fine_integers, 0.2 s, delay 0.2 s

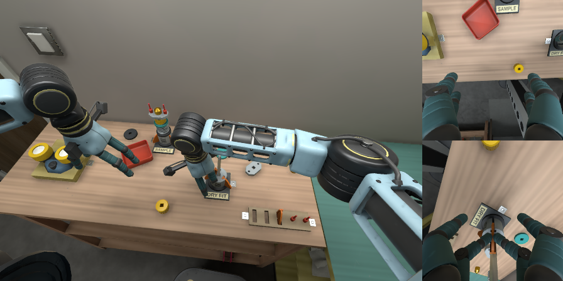R 398 79 943, 7 -10 -99, 82 57 0, 81, tips 18 -49 131, 19 49 131, -19 8 128, -19 -7 128. L 340 311 1059, 0 0 -100, 0 -100 0, 112, tips 19 66 131, 19 -66 131, -19 -66 131, -19 66 131. Base. Camera 127 14 1482, 60 9 -79, 15 -99 0
39834,7875,94316,14095,26884,-821,8127,1844,-4884,13102,1857,4863,13100,-1857,780,12759,-1857,-736,12797,34021,31077,105883,31399,6,-37,11170,1857,6610,13104,1857,-6608,13104,-1857,-6608,13104,-1857,6613,13102,0,0,0

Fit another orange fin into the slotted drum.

39652,8122,93620,14332,26817,-791,8121,1846,-4901,13101,1857,4792,13117,-1857,-780,11915,-1857,809,11952,34013,31083,105882,31406,6,-22,11170,1857,6610,13104,1857,-6609,13104,-1857,-6608,13104,-1857,6613,13102,-7,-2,1
